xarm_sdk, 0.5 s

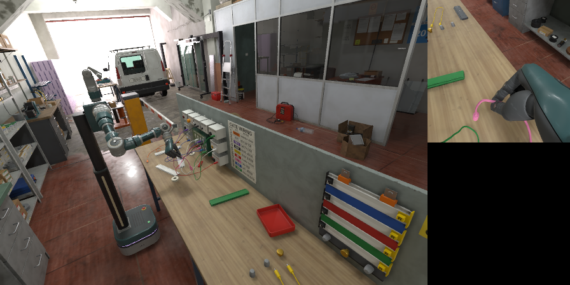R 426 -617 1098, 47 -35 -81, -70 -70 -10, 0, tips 14 42 125, 17 51 126, 7 45 63, -10 43 56, -22 42 51. Base. Camera 87 -1814 1763, 40 80 -44, 86 -49 -11
arm.set_servo_cartesian([425.8, -617.1, 1097.7, -173.0, -35.2, -49.1])
arm.set_gripper_position(0)
arm.move_thumb(14.3, 42.0, 124.7)
arm.move_index(17.2, 51.1, 125.6)
arm.move_middle(6.7, 45.0, 62.5)
arm.move_ring(-10.4, 43.3, 55.6)
arm.move_little(-22.0, 42.0, 50.6)
base.move(0.0, 0.0, 0.0)

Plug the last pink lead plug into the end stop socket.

arm.set_servo_cartesian([425.9, -616.9, 1097.8, -172.9, -35.2, -49.1])
arm.move_thumb(16.6, 56.9, 119.2)
arm.move_index(19.6, 37.7, 119.7)
arm.move_middle(6.7, 45.1, 62.4)
arm.move_ring(-10.6, 43.6, 55.4)
arm.move_little(-21.6, 41.9, 50.6)
